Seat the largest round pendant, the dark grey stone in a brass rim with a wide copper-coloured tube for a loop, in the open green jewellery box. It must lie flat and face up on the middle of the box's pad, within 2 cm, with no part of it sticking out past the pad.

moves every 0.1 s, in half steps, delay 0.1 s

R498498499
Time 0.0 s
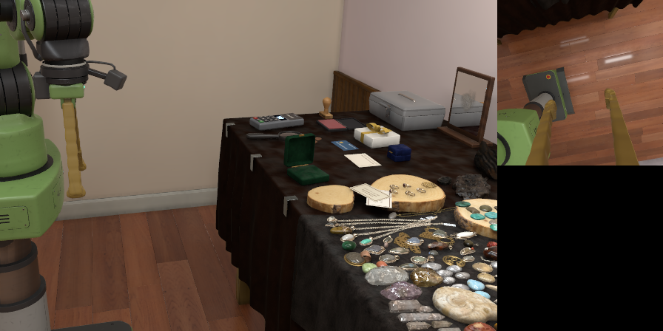C522 R430588449500600499526499403096e355448540

R506500501
R522502504500502500500
R542504509500506500500
R562508514500506500500
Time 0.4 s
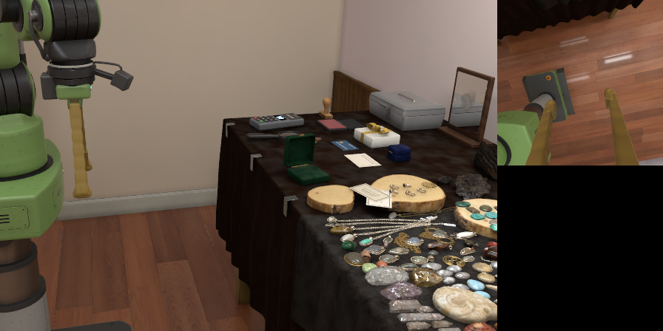C522 R434588449500600499525499403096e356448539

R580510519501506498500
R594514521501508498500
R601516525501508498500
R606516525501508498500
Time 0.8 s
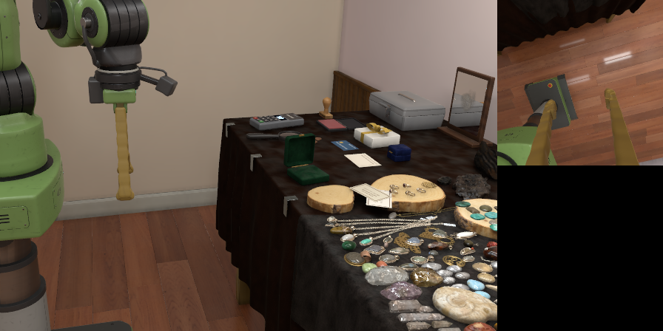C522 R452591453499600499520499402096e363448532

R605516526503508499500
R606518525503508499460
R606520525502508496460
R604520524502508496460
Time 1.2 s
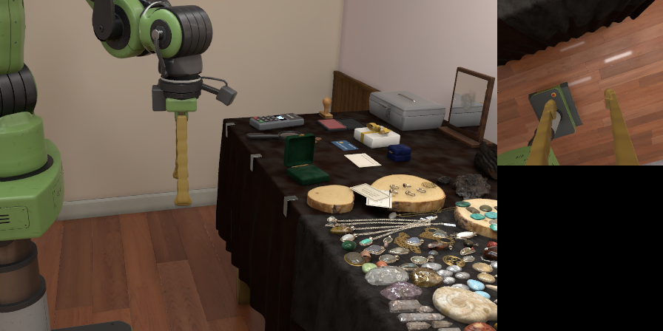C522 R475595458499600499514499401096e377451524

R602522523501508498500
R604524524501508498500
R603524525501506498500
R602526523501506498460
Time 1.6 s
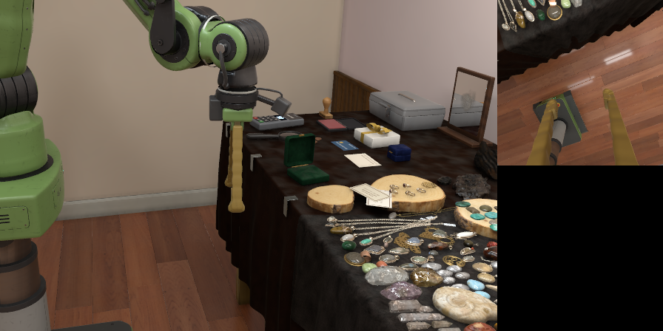C522 R497600463499600499508499400086e392455518

R602528523501508498460
R601530525502508496460
R601532525502508496464
R600534522501508498500
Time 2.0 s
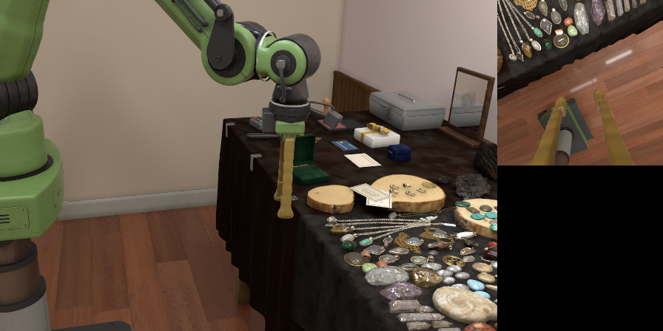C522 R519607468499600500503500400051e409463515

R600538522501508498500
R598542523501508498500
R592544522499508497500
R582546519499508497500
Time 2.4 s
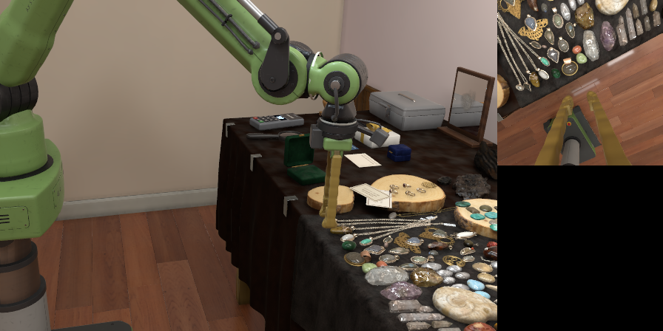C522 R540616472499600500497500400029e426473513

R568544515501506498500
R553542510501504498500
R536534508501502498500
R522524506
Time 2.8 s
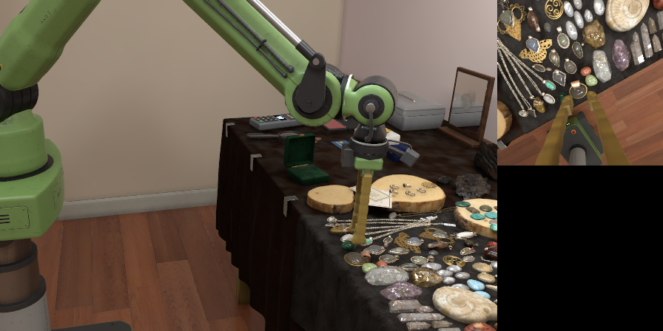C522 R555626476500600500493500400029e440485512

R511514501
R503504499
R498498499
hold
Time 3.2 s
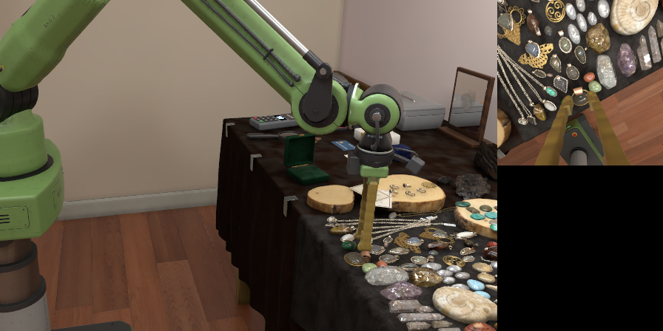C522 R556628476500600500493500400029e442487511

hold
hold
hold
R496496498
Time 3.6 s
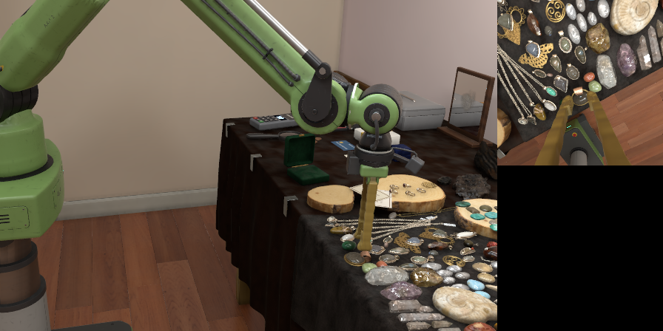C522 R556628476500600500493500400029e442487511

hold
R496496498
hold
hold
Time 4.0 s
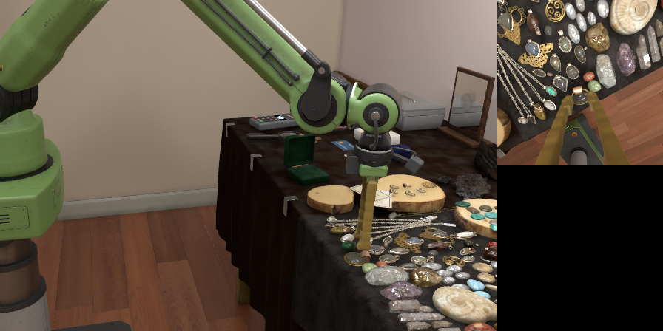C522 R556628476500600500493500400029e441487511

R500498500
R503500499500502500500
R504504500
R506506501500504500500
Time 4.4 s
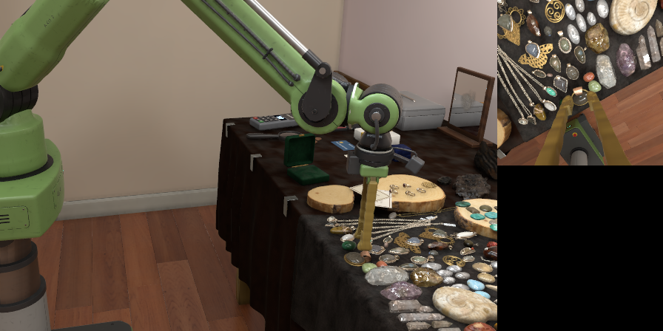C522 R556628476500600500492500400029e442487511

R505504503500504500500
R505504503500504500500
R505506503500504500500
R506508501500504500500
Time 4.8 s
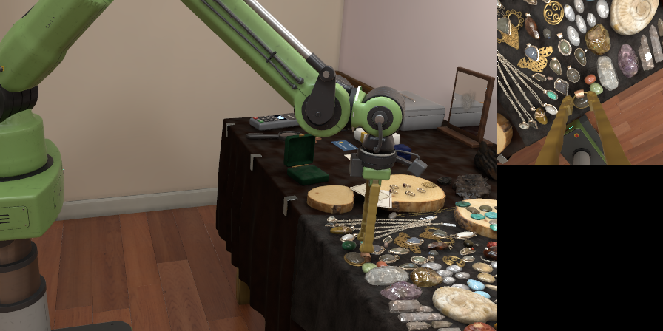C522 R558630476500600500489500401029e443489511

R504506500500504500500
R502506501501504498500
R500508500
R498508499500502500500
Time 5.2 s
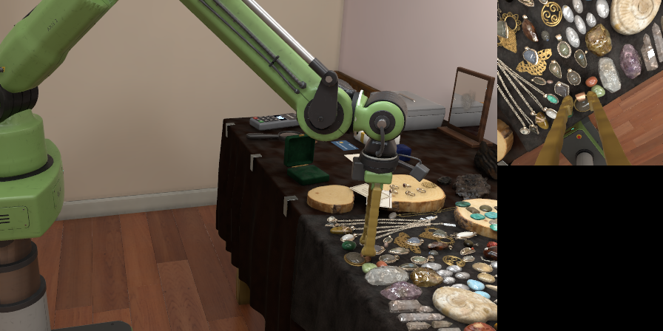C522 R559632477500600500487500401029e444490511

R498508499
R500508500
R500508500
R498508499
